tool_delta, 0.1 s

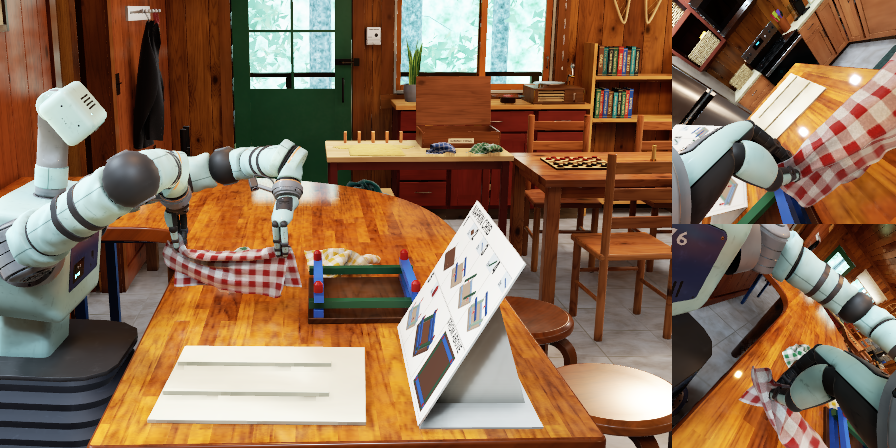R -334 482 1738, 0 100 -1, 5 1 100, 0, tips 14 34 104, 14 46 104, 3 40 106. L -116 492 1715, 0 100 0, -1 0 100, 0, tips 12 -29 105, 18 -41 105, 3 -41 106. Base. Camera 1626, 0 24 97, 100 0 0

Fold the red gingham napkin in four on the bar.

R500515491500500500500t502526487i502486494m501488493 L498517488500500500500t504469485i497520489m501511494 B500500500
